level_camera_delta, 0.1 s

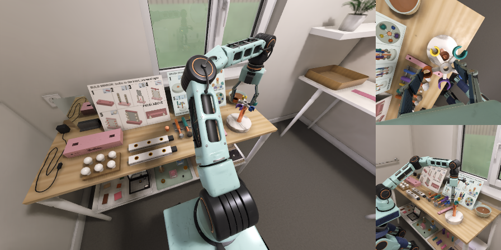R 305 423 589, 0 100 0, 85 0 -53, 91. Base. Head -18 47. Camera 623, 0 73 69, 100 0 0

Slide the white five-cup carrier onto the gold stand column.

R500500500500500500484 B500500500 E501500
